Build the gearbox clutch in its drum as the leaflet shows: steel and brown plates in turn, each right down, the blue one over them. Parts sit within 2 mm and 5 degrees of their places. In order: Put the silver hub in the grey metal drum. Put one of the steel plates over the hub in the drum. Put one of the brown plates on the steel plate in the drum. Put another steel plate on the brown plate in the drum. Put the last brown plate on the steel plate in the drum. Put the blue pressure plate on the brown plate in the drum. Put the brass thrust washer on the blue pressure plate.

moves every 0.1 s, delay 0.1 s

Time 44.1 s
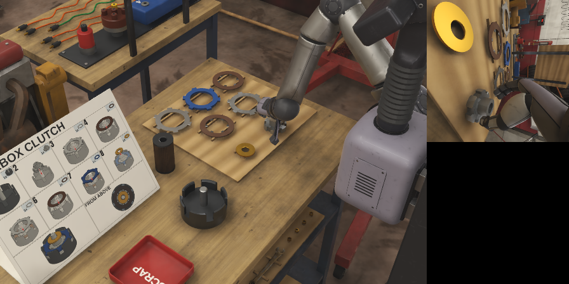C542 R542759566537582544425499566046t513509605i520568605m505568605r491534555e573654542

R503494501482499517500t500499500i500501500m500501500r501500500e557499527
R503494501482499517500i500501500m500501500r501500500
R503495501482499517500r500500501
R502495502483499516500
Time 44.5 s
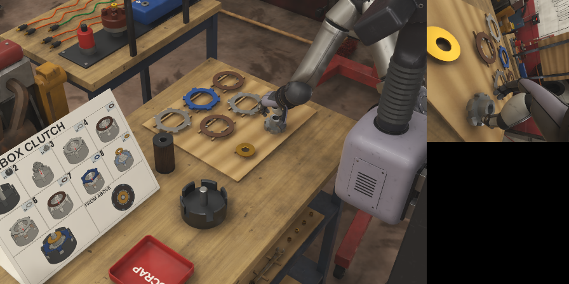C542 R542758566519595525424498565043t513512605i520567605m505567605r492534555e591652550

R502496501485499514500
R501497500488499511500
R500498500491499508500
R500498500494500505500
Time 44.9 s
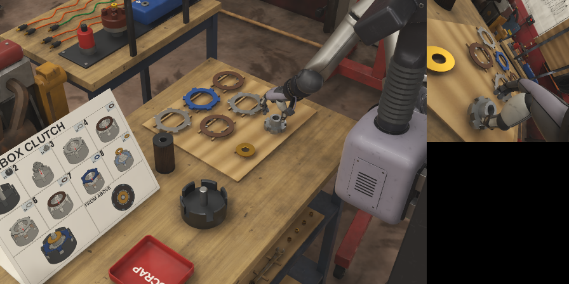C542 R543757566501600506424497565045t513510605i520568605m505568605r492534556e609656556

R500498500497500503500
hold
hold
hold
